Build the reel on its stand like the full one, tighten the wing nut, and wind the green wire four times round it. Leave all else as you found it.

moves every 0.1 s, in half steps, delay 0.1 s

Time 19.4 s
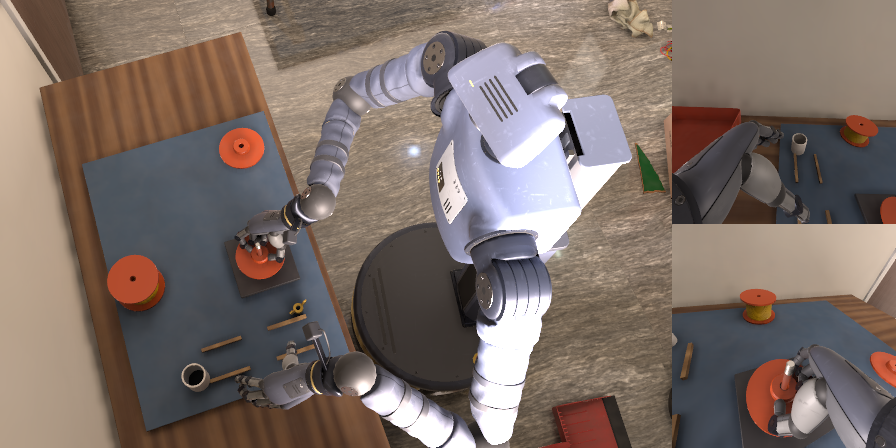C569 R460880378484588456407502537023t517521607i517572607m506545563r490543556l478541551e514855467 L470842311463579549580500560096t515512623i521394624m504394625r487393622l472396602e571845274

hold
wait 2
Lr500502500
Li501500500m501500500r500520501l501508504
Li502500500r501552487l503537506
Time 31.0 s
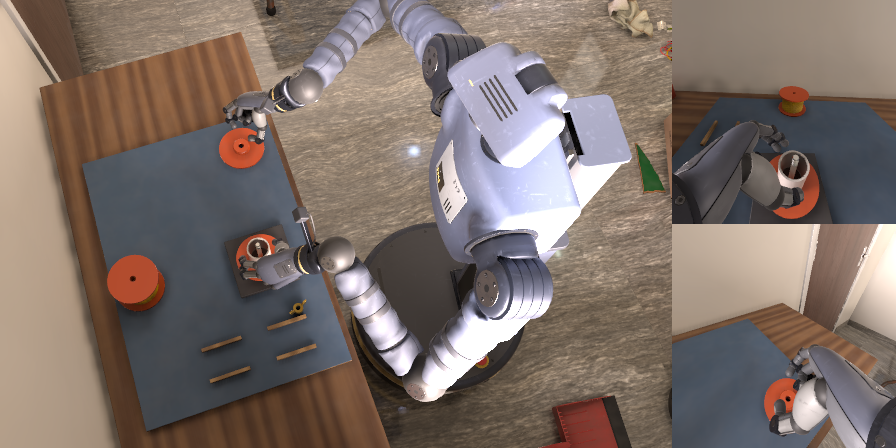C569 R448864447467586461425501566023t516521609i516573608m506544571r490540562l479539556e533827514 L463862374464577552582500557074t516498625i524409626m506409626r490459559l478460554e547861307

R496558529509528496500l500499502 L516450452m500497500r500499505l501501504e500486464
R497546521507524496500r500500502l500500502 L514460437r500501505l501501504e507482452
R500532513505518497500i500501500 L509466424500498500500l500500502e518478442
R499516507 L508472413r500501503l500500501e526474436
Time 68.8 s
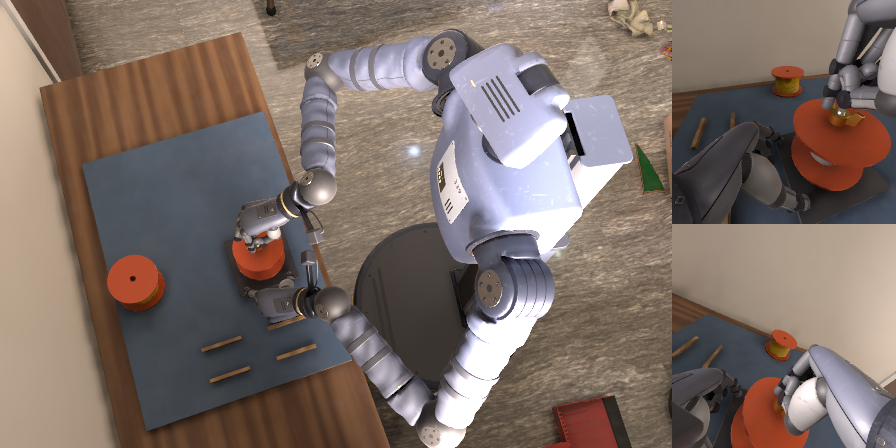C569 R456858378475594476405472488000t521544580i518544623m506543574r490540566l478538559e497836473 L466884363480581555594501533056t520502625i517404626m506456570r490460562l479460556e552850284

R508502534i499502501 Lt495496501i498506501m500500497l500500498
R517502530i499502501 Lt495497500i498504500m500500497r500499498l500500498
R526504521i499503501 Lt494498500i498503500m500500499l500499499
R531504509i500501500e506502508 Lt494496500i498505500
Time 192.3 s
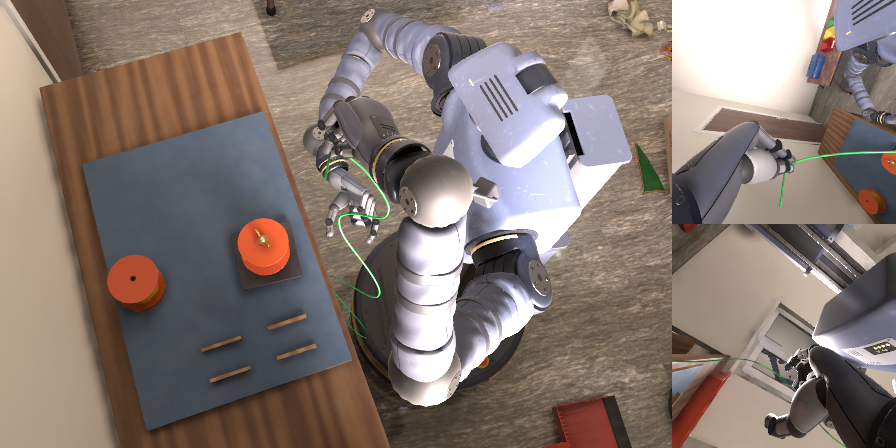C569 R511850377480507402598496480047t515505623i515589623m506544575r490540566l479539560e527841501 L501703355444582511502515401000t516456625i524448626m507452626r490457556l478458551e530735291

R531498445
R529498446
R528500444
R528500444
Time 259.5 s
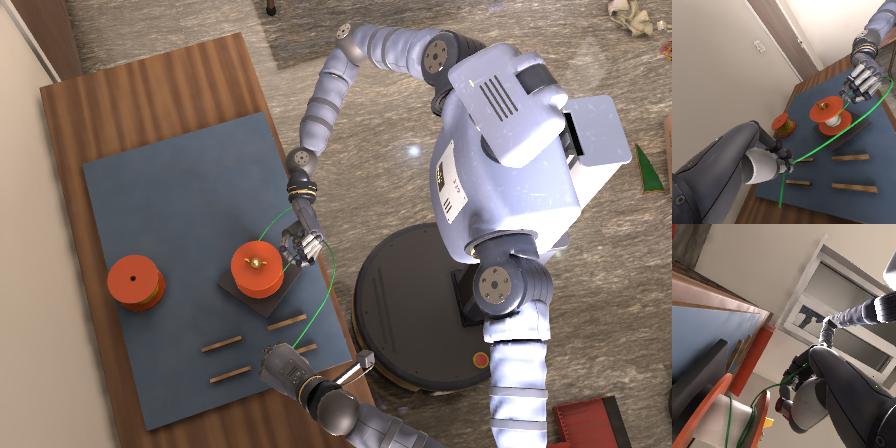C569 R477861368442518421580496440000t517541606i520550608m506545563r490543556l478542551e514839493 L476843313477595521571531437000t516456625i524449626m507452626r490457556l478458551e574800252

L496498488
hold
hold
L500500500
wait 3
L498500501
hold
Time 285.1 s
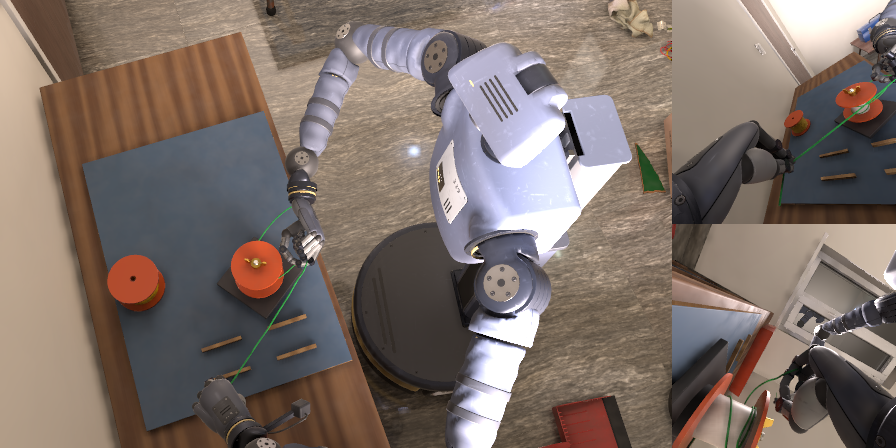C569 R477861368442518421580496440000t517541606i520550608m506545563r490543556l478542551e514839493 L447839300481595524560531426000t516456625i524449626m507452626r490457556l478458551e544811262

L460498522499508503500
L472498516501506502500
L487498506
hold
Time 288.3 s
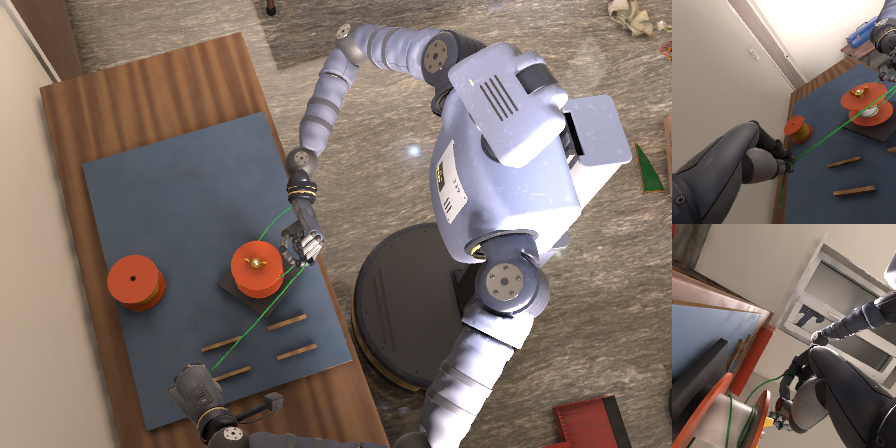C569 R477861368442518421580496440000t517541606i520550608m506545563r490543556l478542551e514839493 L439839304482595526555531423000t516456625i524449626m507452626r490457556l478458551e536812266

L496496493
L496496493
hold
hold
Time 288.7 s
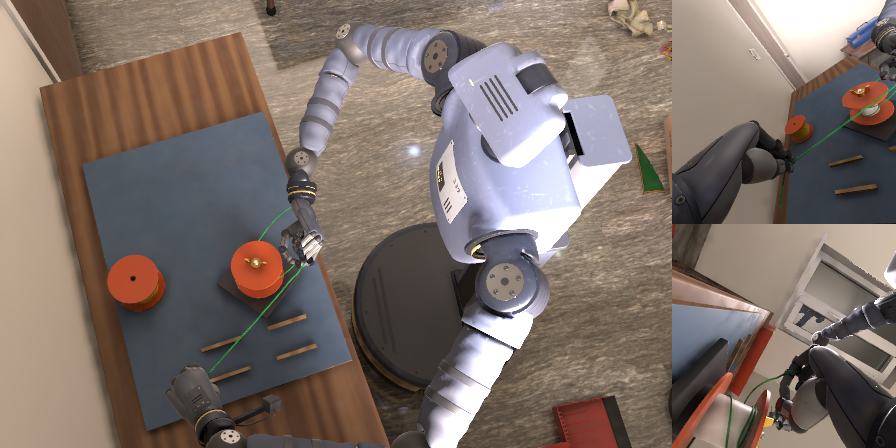C569 R477861368442518421580496440000t517541606i520550608m506545563r490543556l478542551e514839493 L438839303482595526555531423000t516456625i524449626m507452626r490457556l478458551e535812266

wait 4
L497498495
L496498493
L496496493
L496496493
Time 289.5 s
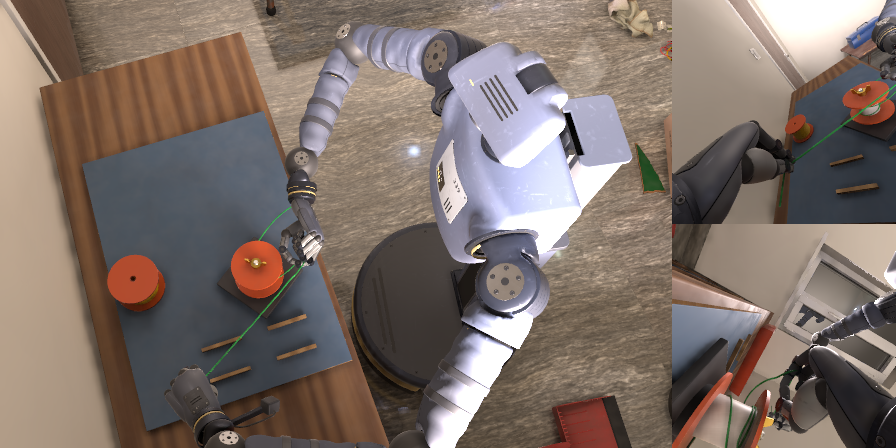C569 R477861368442518421580496440000t517541606i520550608m506545563r490543556l478542551e514839493 L438839303482595526555531423000t516456625i524449626m507452626r490457556l478458551e535812267

hold
L500498496
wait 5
L499498494
L496496493
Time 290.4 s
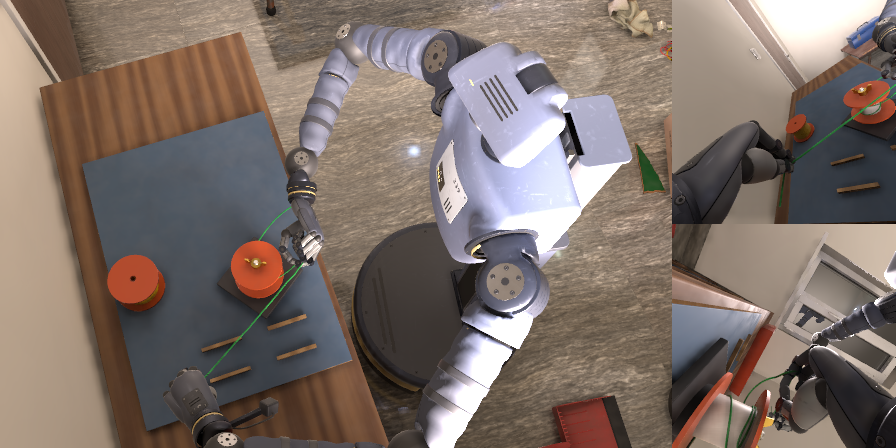C569 R477861368442518421580496440000t517541606i520550608m506545563r490543556l478542551e514839493 L437839302482595526555531423000t516456625i524449626m507452626r490457556l478458551e534812267

L496496493
L496496493
hold
hold
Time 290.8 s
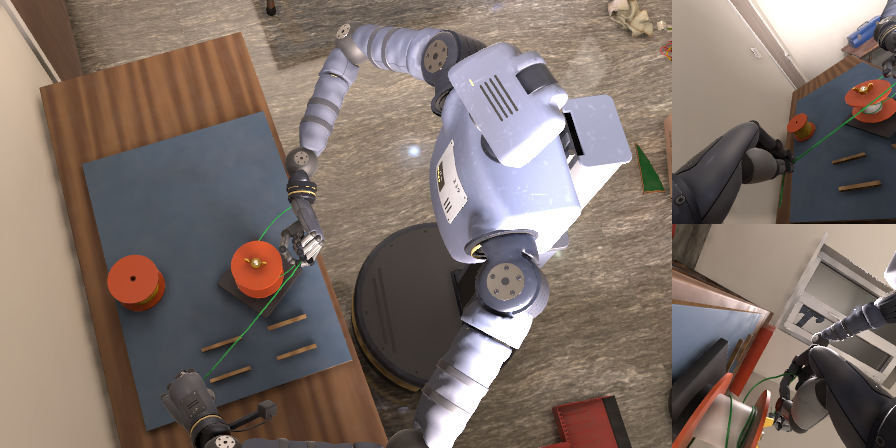C569 R477861368442518421580496440000t517541606i520550608m506545563r490543556l478542551e514839493 L436838301482595526555531423000t516456625i524449626m507452626r490457556l478458551e534811267

hold
hold
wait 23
R511500517500498500500 L521480534498500501500
R520498532500494500500 L541462569496500504500
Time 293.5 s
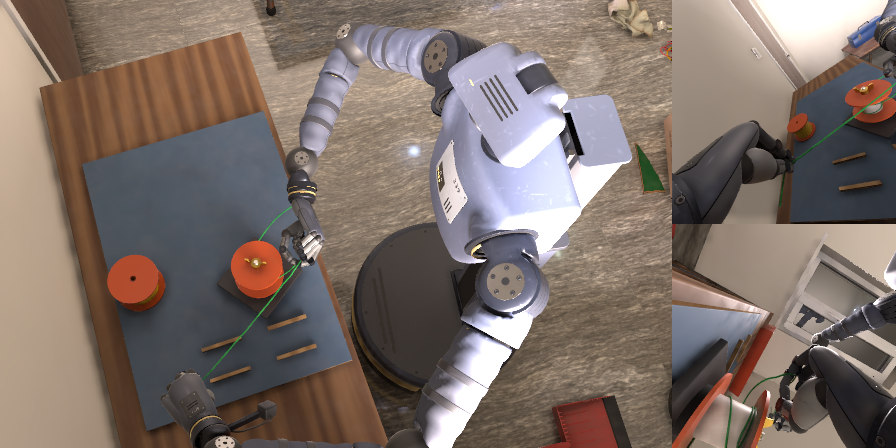C569 R478861369442518420581496441000t517541606i520550608m506545563r490543556l478542551e515839494 L438837303482595525555531423000t516456625i524449626m507452626r490457556l478458551e535811266

R522498540498490501500 L550458587495498507500
R520496541498484501500 L547462591497498508500
R516498541500480500500 L543468591499500507500e516486488
R511500544500478500500 L537472593498500505500
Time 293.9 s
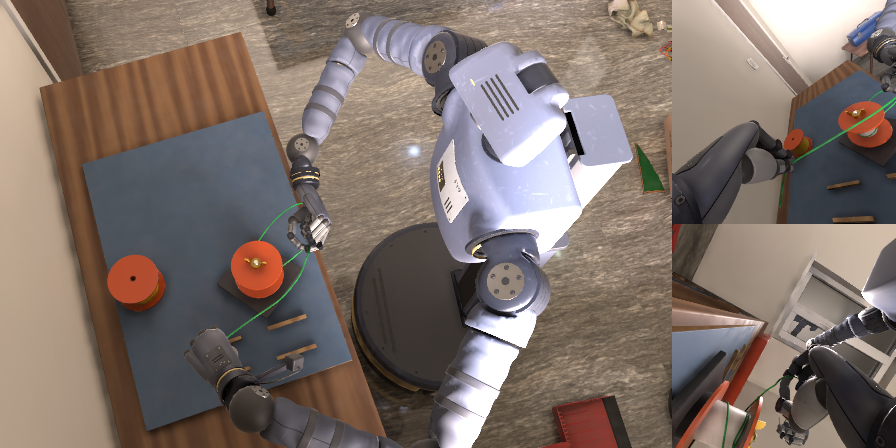C569 R482861378451517414587497450000t517541606i520550608m506545563r490543556l478542551e519836500 L448828323476594522554532422000t516456625i524449626m507452626r490457556l478458551e541809262

R506500548499474498500i504482485 L530472597496498506500
R503498552499472498500 L526472601497498508500
R497496557497472499500 L518474605497500508500
R492496560496474497500 L512480606497500508500
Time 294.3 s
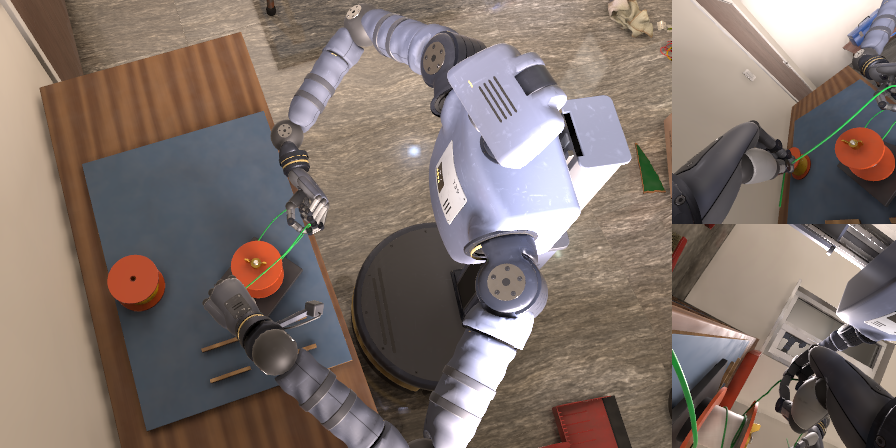C569 R483861388469517406595495468000t517541607i520549608m506545563r490543556l478542551e519833502 L453823344470594519553533422000t516456625i524449626m507452626r490457556l478458551e536808265

R478496560498480496500 L503482606495498509500
R468498556498486496500 L495488603495498509500
R448500553500496496500 L476490597496498511500
R432500547502506495500t502509494i502493494m500501499r500501499l500500499 L461488593495498513500e428496567
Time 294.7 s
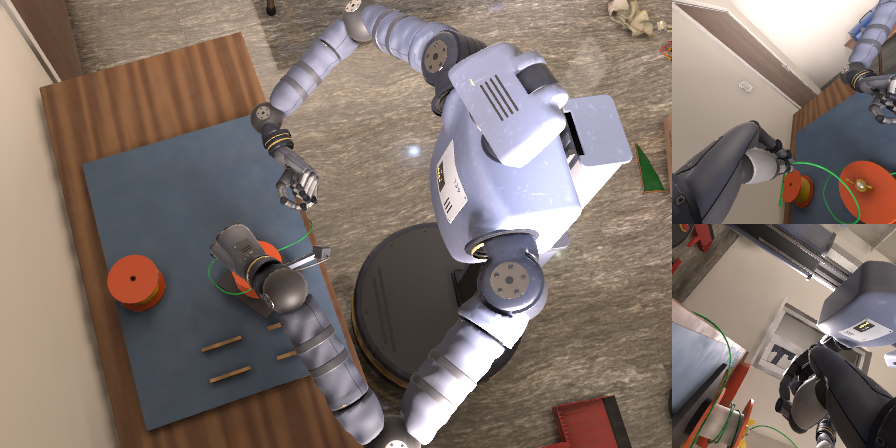C569 R476860401480516403597492478000t517541607i520549608m506545563r490543556l478542551e517831503 L452820367463592516552534421000t516456625i524449626m507452626r490457556l478458551e521809276

R418500541503514496500t501506496i501496496m500501497r500501498l500501498 L448490584495496513500
R408502535504520496500t501505496i501498497r500501498 L437494571494496514500
R402502519506522495500t501503497i501499498r500501498l500501498 L428496549494498514500
R401502502508522494500t500500499i500500499m500500501r500501500l501499500 L422496527494498514500
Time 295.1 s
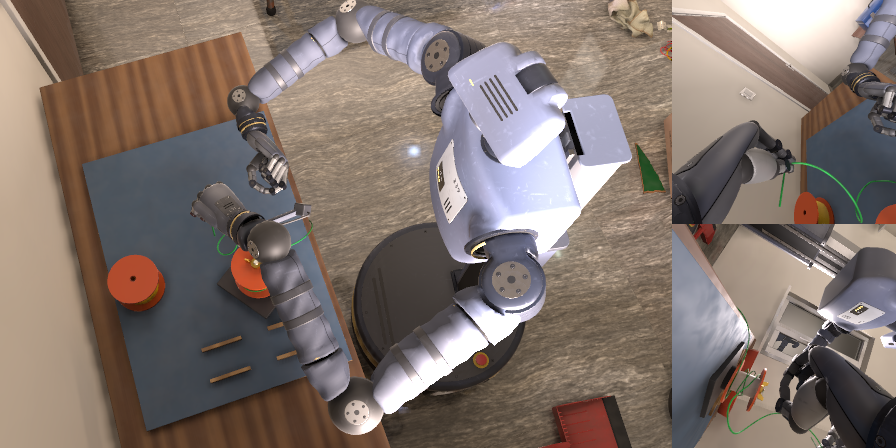C569 R456861409468520407593489466000t517541606i520551607m506546560r490544554l477543549e512830499 L438818383454588510550535421000t516456625i524449626m507452626r490457556l478458551e508807291

R400502487510522493500m500499504r500499503l501498503 L419500507495496513500
R402502477512522492500m500498505r500498504l501498504 L416502493495496513500
R405502467512524492500m500499505r500498504l501498504 L417504476494498514500
R414502462512522492500t501501499r500499503l501499503 L424506468494498514500
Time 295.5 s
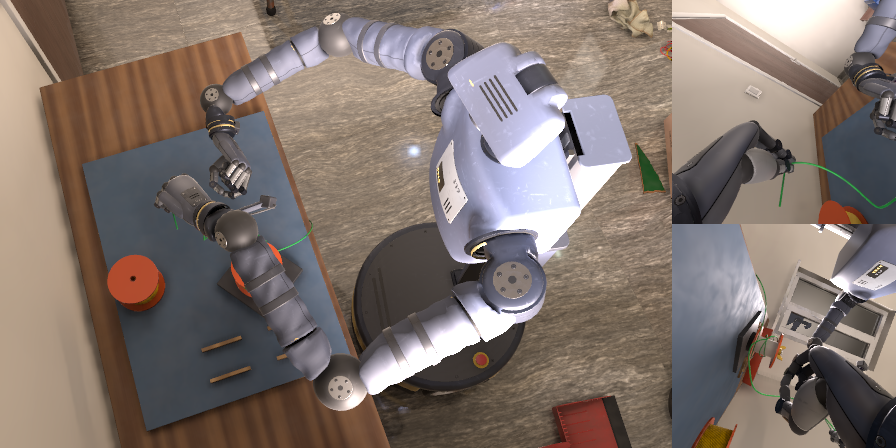C569 R434861405455529416586487450000t517540606i519552607m506544565r490542558l478541552e502830488 L419818382445584505548537420000t516456625i524449626m507452626r490457556l478458551e504806299

R449502474509514496500m500500503 L454506476
R484500490r500500502
R501500502 L502498499
hold
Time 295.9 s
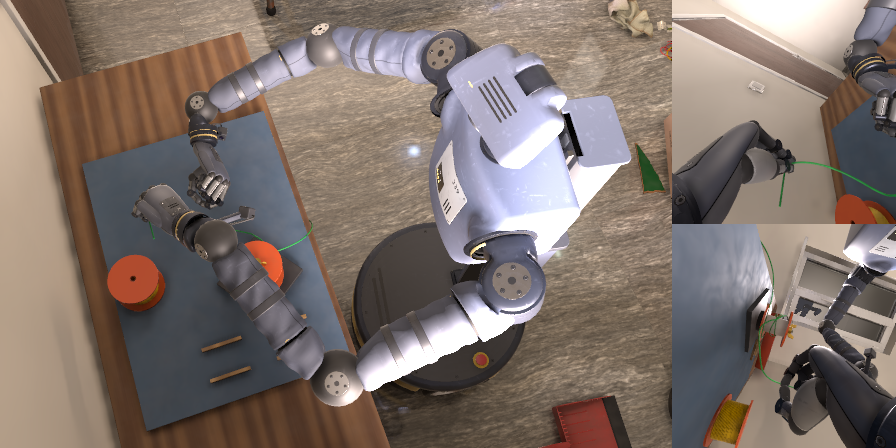C569 R427862402451533420582487444000t517540605i519552607m506544568r490542560l479540554e498829484 L413819379442582504547537420000t516456625i524449626m507452626r490457556l478458551e503806300

L500500500498500501500
Rt500502500
hold
hold
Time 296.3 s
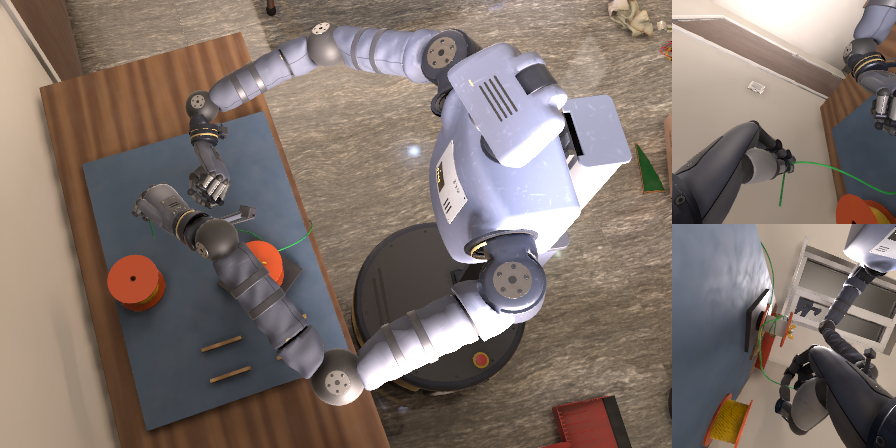C569 R427862402450533420582487444000t517540606i519552607m506544568r490542560l479540554e498829484 L413819379442582503547537420000t516456625i524449626m507452626r490457556l478458551e503806300

hold
hold
hold
hold
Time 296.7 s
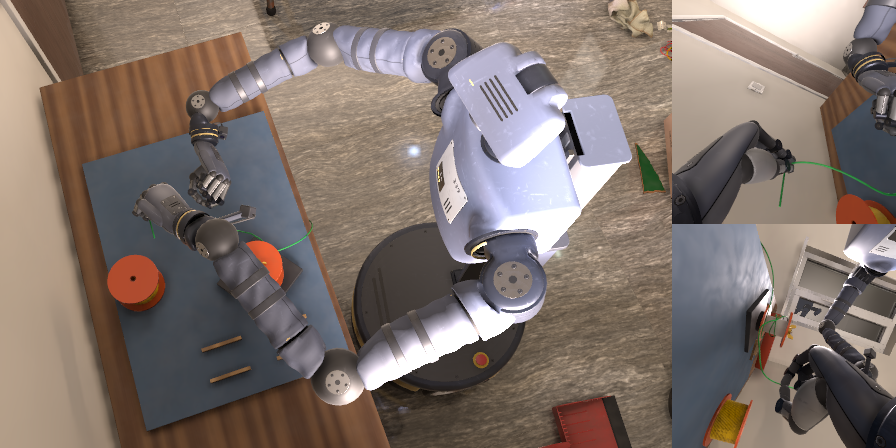C569 R427862402450533420582487444000t517540606i519552607m506544568r490542560l479540554e498829484 L413819379442581503547537420000t516456625i524449626m507452626r490457556l478458551e503806300

hold
R501496497t500498501i500502501m500500501r500499501l500500501
R501492493499498503500t499489505i498515506m500499503r500499503l501499502
R500486487500498504500t497474507i496527507m500500505r500498504l501498503
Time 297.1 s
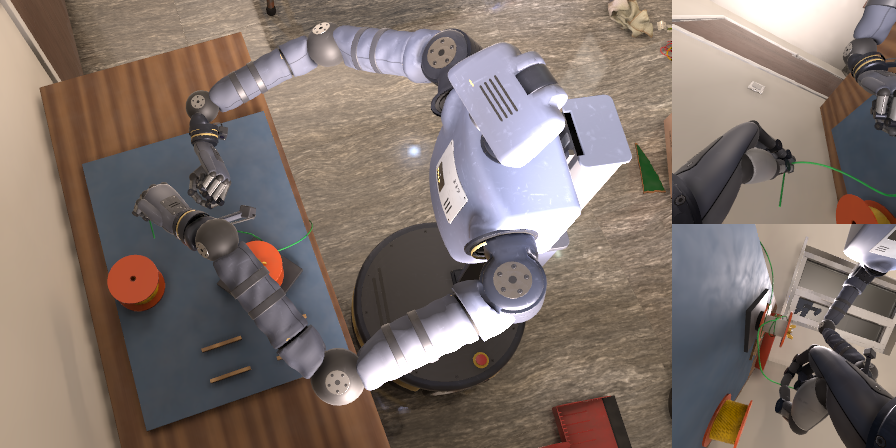C569 R427861401451533419582488445000t517538607i519556609m506544569r490541561l479540555e498829484 L413819379442581503547537420000t516456625i524449626m507452626r490457556l478458551e503806300

R500480482498498505500t497474507i496529506m500500505l501498503
R500480482498498505500t498483502i497519502r500500502l500500502
R500480482498496505500t499491500i499508500m500500502r500500502l500500501
R502480481498496505500l500501501
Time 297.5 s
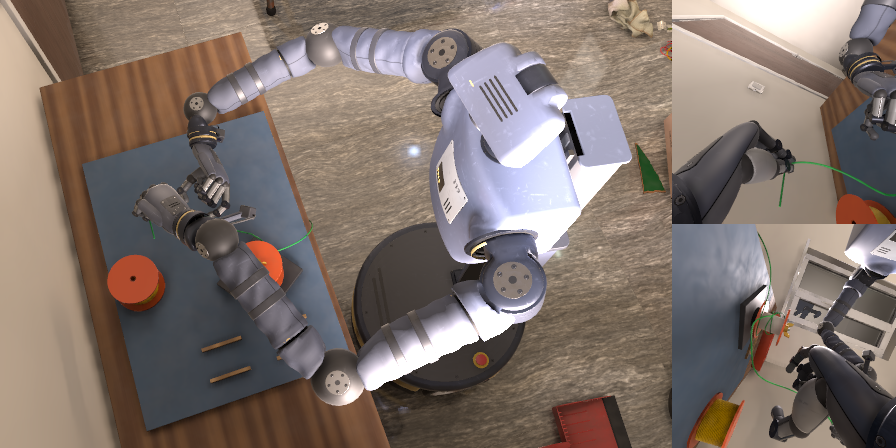C569 R427857397451530418584491447036t514513613i515584615m506544574r490540565l479539558e497828483 L413819379442581503547537420000t516456625i524449626m507452626r490457556l478458551e503806300

R502480481498498505500r500500501l500500501
R501480484498498505500t501500500i500499500
R501480484499496507500l500500501
R500480482499496507500
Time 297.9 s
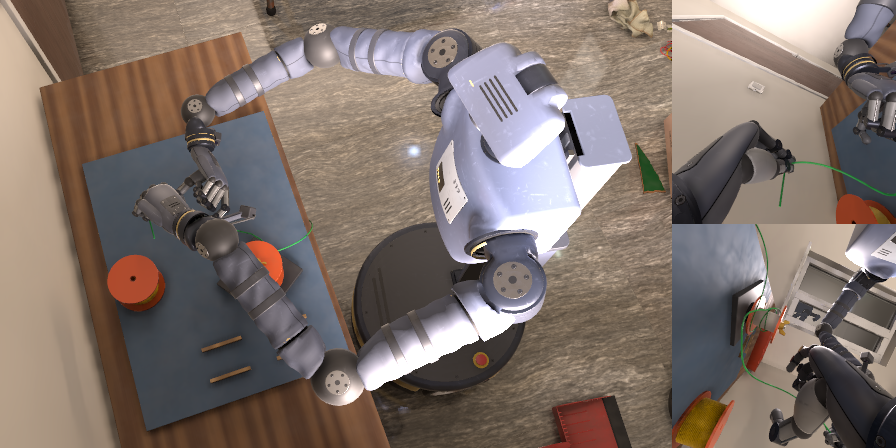C569 R427852393452527417586494449038t514511613i515583614m506544574r490540566l479539559e496827482 L413819379442581503547537420000t516456625i524449626m507452626r490457556l478458551e503806300

R500480482498498505500
R500484487499498503500
R500490491499498503500
R500496496
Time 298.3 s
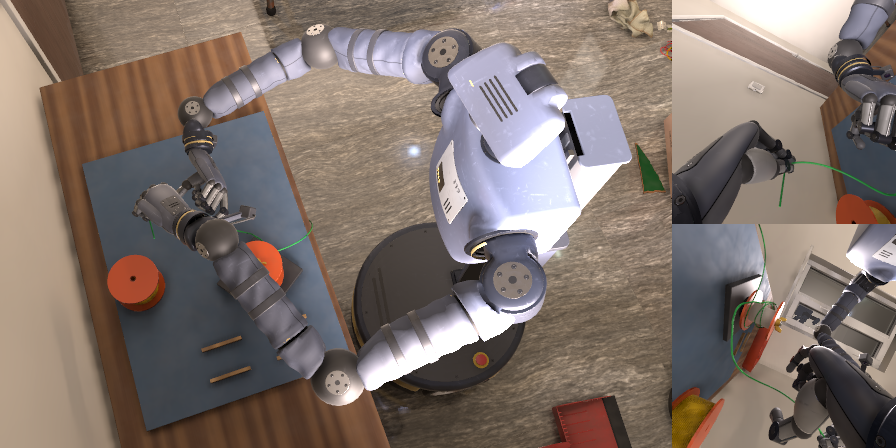C569 R427849390452525416587496450037t515511613i515583614m506544574r490540566l479539560e495827481 L413819379442581503547537420000t516456625i524449626m507452626r490457556l478458551e503806300

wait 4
R501498502
hold
hold
hold
R499500489
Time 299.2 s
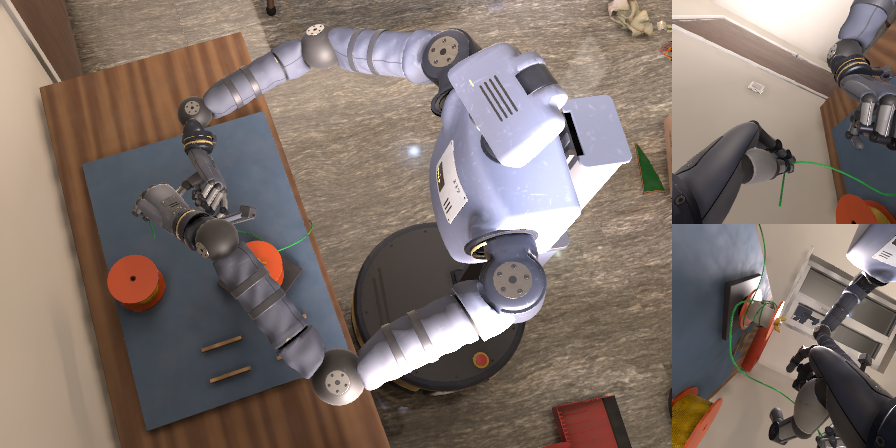C569 R427848390452524415587496450037t515511613i515583614m506544574r490540566l479539560e495826481 L413819379442581503547537420000t516456625i524449626m507452626r490457556l478458551e503806300

R496500478
R494500465
R494500456
R494500452
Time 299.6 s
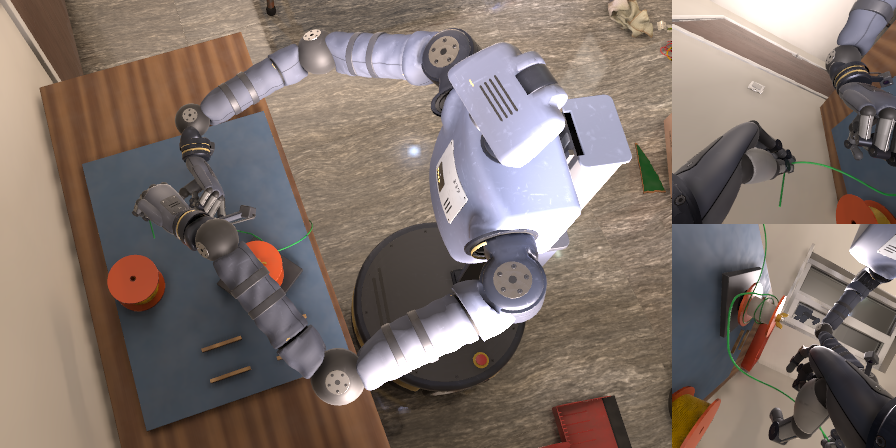C569 R426848383452524415587496450037t515511613i515583614m506544574r490540566l479539560e492827476 L413819379442581503547537420000t516456625i524449626m507452626r490457556l478458551e503806300

R493500454
R493500454
R493498454
R495498462
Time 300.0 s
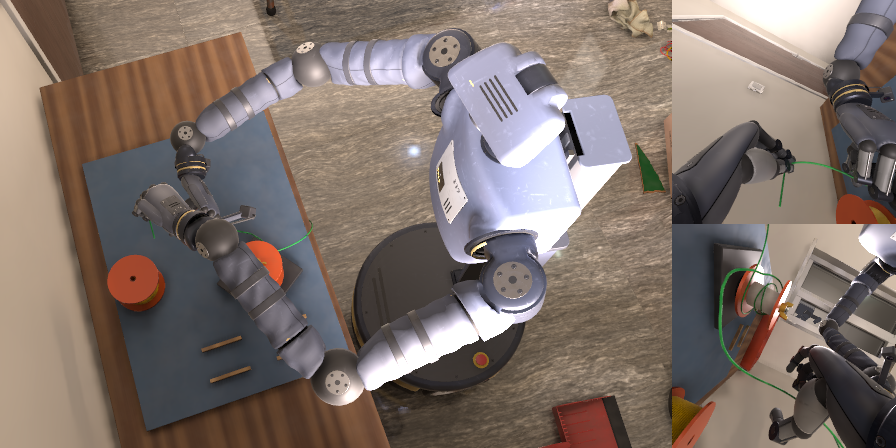C569 R424848373452524415587496450037t515511613i515583614m506544574r490540566l479539560e489827468 L413819379442581503547537420000t516456625i524449626m507452626r490457556l478458551e503806300

R498500474
R498500487
hold
R500500500
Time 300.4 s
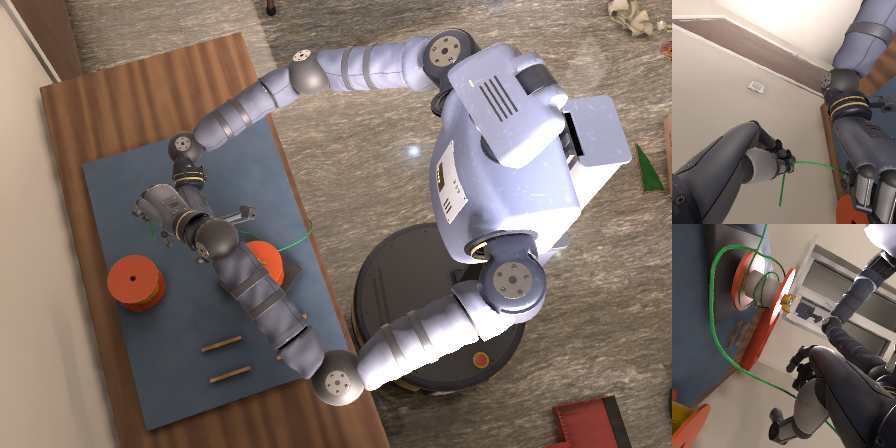C569 R423848369452524415587496450037t515511613i515583614m506544574r490540566l479539560e488827465 L413819379442581503547537420000t516456625i524449626m507452626r490457556l478458551e503806300

hold
Rt501503496i501496494
Rt501505494i501495493
Ri501495494
Rt501504497i501496498
Rt501504499i501496500
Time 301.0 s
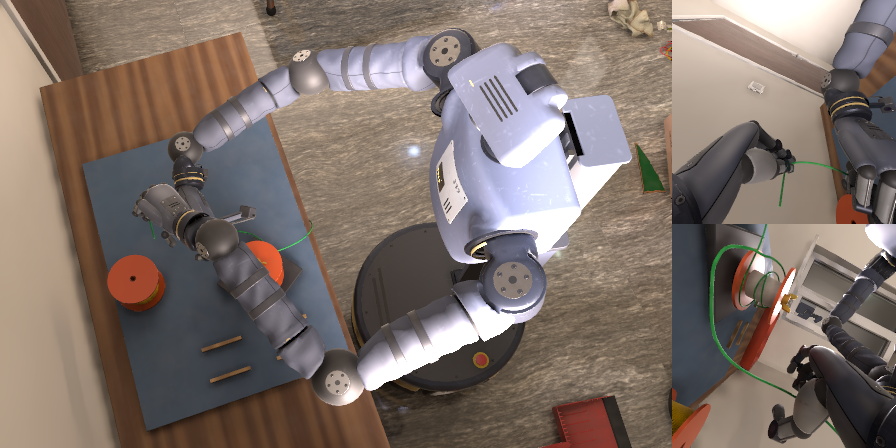C569 R424848369452524415587496450030t516516607i516578607m506544574r490540566l479539560e488827465 L413819379442581503547537420000t516456625i524449626m507452626r490457556l478458551e503806300

Rt501505499i501495500
Rt500505499i500495500
Rt500504500i500495500
Ri500495500
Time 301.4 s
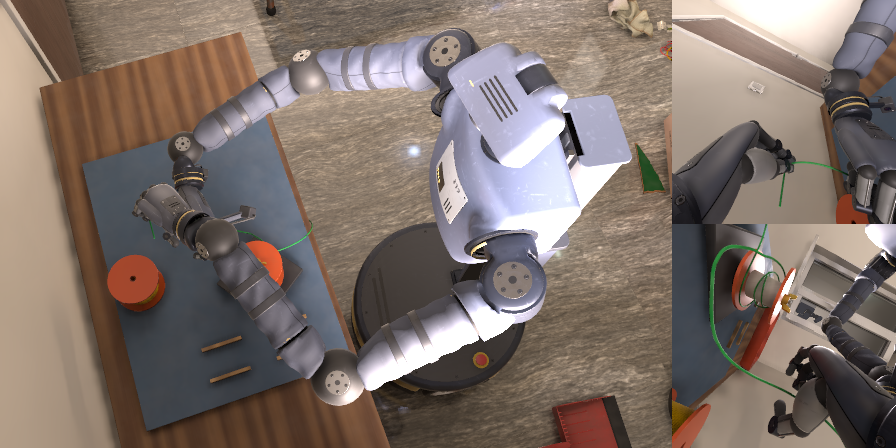C569 R424848369452524415587496450022t516521606i517572607m506544574r490540566l479539560e488827465 L413819379442581503547537420000t516456625i524449626m507452626r490457556l478458551e503806300

Ri500495500
Rt501501500i501495500
Rt501503500i501495500
Rt501504499i501495500
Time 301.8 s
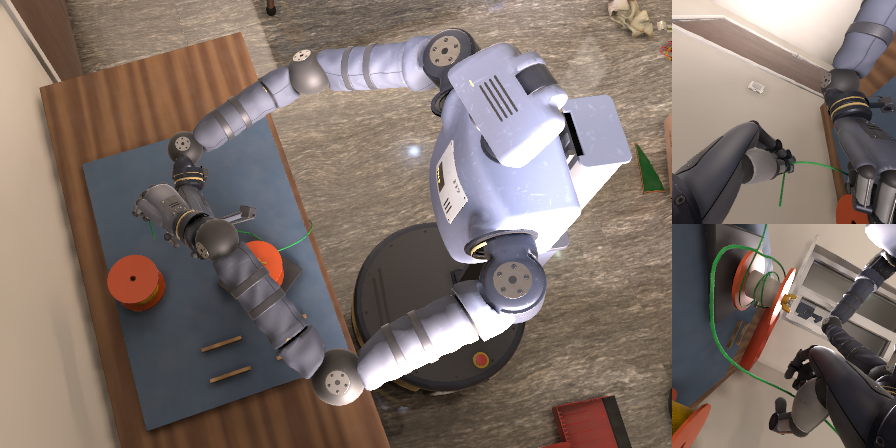C569 R424848369452524415587496450016t517523607i518566608m506544574r490540566l479539560e488827465 L413819379442581503547537420000t516456625i524449626m507452626r490457556l478458551e503806300

Rt500504500i500495500
Rt500504500i500495500
Rt500504500i500495500
Rt500504500i500495500
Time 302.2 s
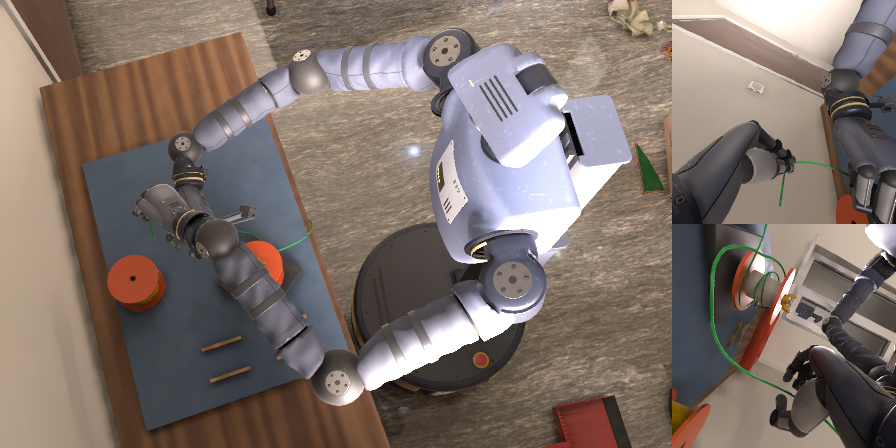C569 R424848369452524415587496450009t517528607i518560608m506544574r490540566l479539560e488827465 L413819379442581503547537420000t516456625i524449626m507452626r490457556l478458551e503806300

Rt500504500i500495500
Rt500504500i500495500
Rt500504500i500495500
Rt500504500i500496500
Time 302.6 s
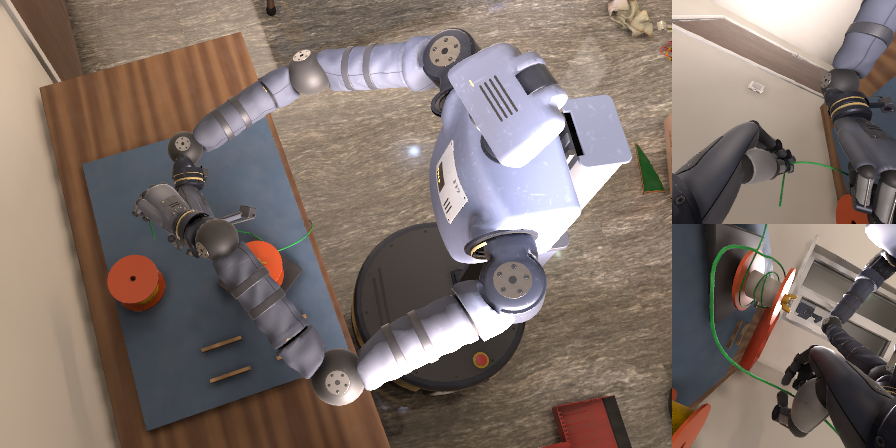C569 R424848369452524415587496450001t517533607i519554608m506544574r490540566l479539560e488827465 L413819379442581503547537420000t516456625i524449626m507452626r490457556l478458551e503806300

Rt500504500
Rt500504500
Rt500504500
Rt500505500
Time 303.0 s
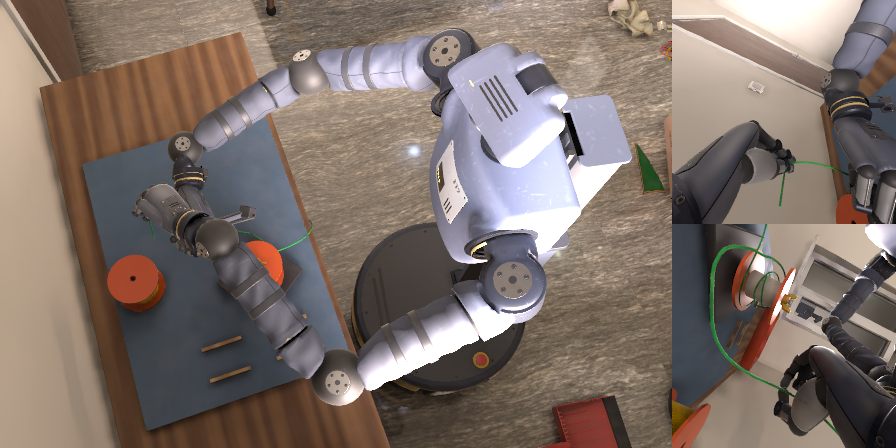C569 R424848369452524415587496450000t517538607i519552608m506544574r490540566l479539560e488827465 L413819379442581503547537420000t516456625i524449626m507452626r490457556l478458551e503806300

Rt500505499i500499499
Rt501502498i501497498
R499502498t501502498m500500497r500501498l500501498 L501492502
R488516488501502497500r500500497l501500497 L505456506
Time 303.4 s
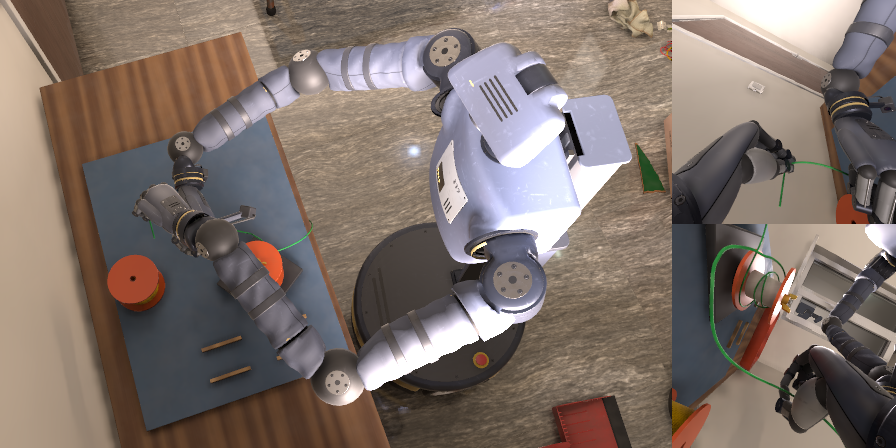C569 R424848369452524415587496450000t517540607i519552608m506544574r490540566l479539560e488827465 L413818379442582503547537420000t516456625i524449626m507452626r490457556l478458551e503806300

R477532476504506496500m500500497r500500497l501500497 L510420511e490452503
R473538464510512488500m500500497r500500497l500500498 L513412509499502503500
R476538461514518484500t501509495i501490494 L513426503496504504500
R481532462517522480500t502516490i503484489m500500497r500501498l500501498 L511452499496506504500
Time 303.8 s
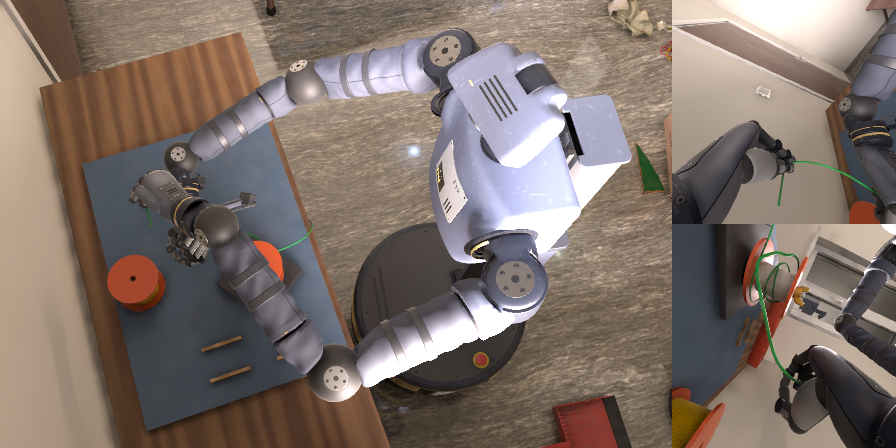C569 R418856363449532420583494444000t518540606i520551608m506544570r490540562l479539556e486826455 L415803381441581503546537419000t516456625i524449626m507452626r490457556l478458551e501796300

R488526466519524480500t503519487i504482486m500500497r500500497l501501498 L509476496498506505500
R493522468519524480500t503519487m500500497r500500497l501501498 L510488493
R498520465521522479500m500500497r500500497l500501498 L511490490498502501500
R502516459521520479500m500500497r500501497l500500498 L511492486
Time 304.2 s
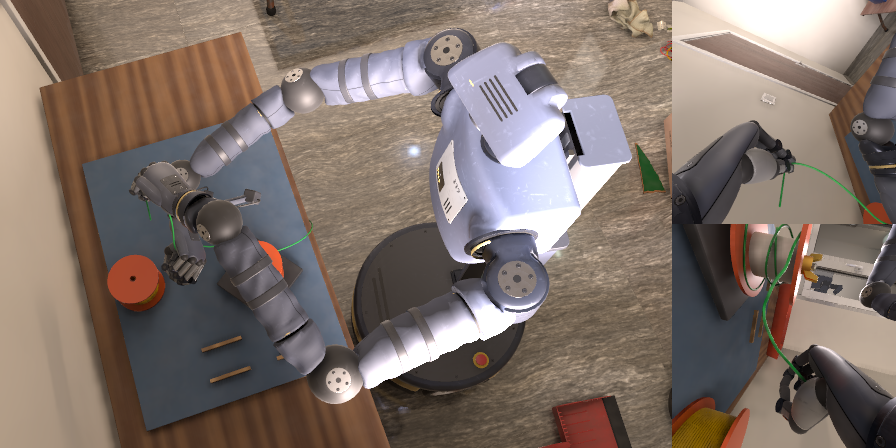C569 R416862356443550435571490430000t517540606i519550607m507544567r490541559l479540554e484823451 L417797380439579504542537417000t516456625i524449626m507452626r490457556l478458551e502794298

R504514454521516479500t504519487l500500498 L509496473
R507508432519510484500m500501498l500501498 L506500448
R509502411514502488500r499501499 L504504427
R524500403510496493500m500501499 L512506416
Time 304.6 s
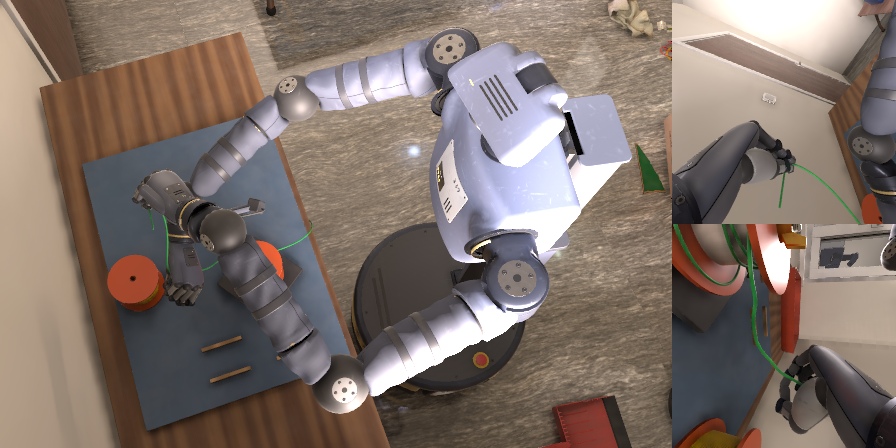C569 R416865344445566449562492422000t517540606i519550607m507544564r490541557l478541551e482817435 L419797372439579503542536416000t516456625i524449626m507452626r490457556l478458551e506795291

R539498407508492498500r499501499 L525506416
R550492417506488499500r500501499 L539500425e549500438
R562486427504486500500 L550492435
R574486439501484502500 L562490440
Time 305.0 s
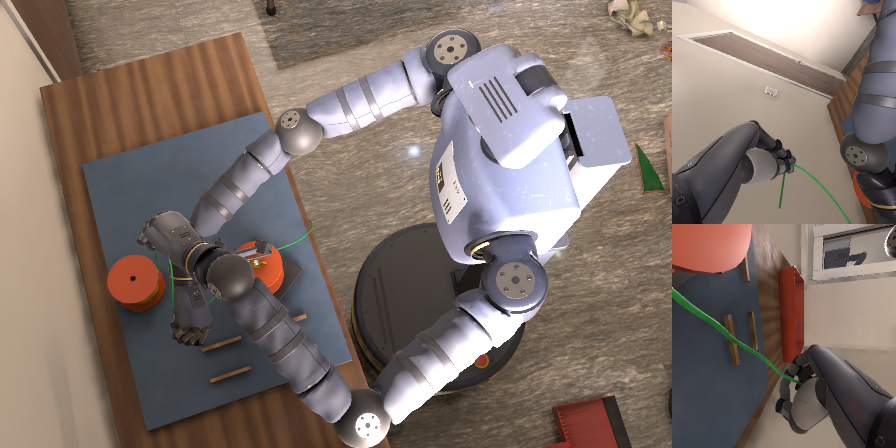C569 R425865324450571450567494426000t517540606i519550607m507545563r490543556l478542551e485813419 L425797354438579504542536417000t516456625i524449626m507452626r490457556l478458551e517796277

R584488449499482503500 L570492443500500500500
R588488461500480504500 L573490448
R592488470498480505500 L575490454
R596490482496480506500 L579492461500502500500
